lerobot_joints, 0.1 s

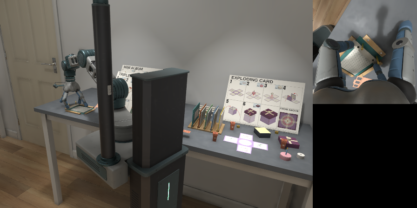R joints 21 -20 53 60 2 70 67, 712 -73 35, -5 -1 -100, 34 -94 0, 85, tips 0 -52 157, 114 0 147, 0 52 157, -110 0 149. Torso joints 584. Base. Camera -679 553 557, 66 -68 -33, -71 -70 3
{"j1.pos": 20.8, "j2.pos": -19.9, "j3.pos": 53.1, "j4.pos": 59.8, "j5.pos": 2.2, "j6.pos": 69.8, "j7.pos": 67.5, "grip.pos": 53, "thumb_x.pos": 0.0, "thumb_y.pos": -52.4, "thumb_z.pos": 156.9, "index_x.pos": 113.8, "index_y.pos": 0.0, "index_z.pos": 146.8, "middle_x.pos": 0.0, "middle_y.pos": 51.6, "middle_z.pos": 156.9, "ring_x.pos": -109.8, "ring_y.pos": 0.0, "ring_z.pos": 148.9, "t1.pos": 584.0, "forward.pos": 0.0, "left.pos": 0.0, "turn_left.pos": 0.0}

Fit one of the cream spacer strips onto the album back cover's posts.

{"j1.pos": 20.7, "j2.pos": -19.7, "j3.pos": 52.9, "j4.pos": 59.6, "j5.pos": 2.2, "j6.pos": 70.2, "j7.pos": 67.4, "grip.pos": 44, "thumb_x.pos": 0.0, "thumb_y.pos": -47.8, "thumb_z.pos": 156.4, "index_x.pos": 114.4, "index_y.pos": 0.0, "index_z.pos": 146.6, "middle_x.pos": 0.0, "middle_y.pos": 44.8, "middle_z.pos": 156.2, "ring_x.pos": -106.9, "ring_y.pos": 0.0, "ring_z.pos": 150.4, "t1.pos": 584.0, "forward.pos": 0.0, "left.pos": 0.0, "turn_left.pos": 0.0}
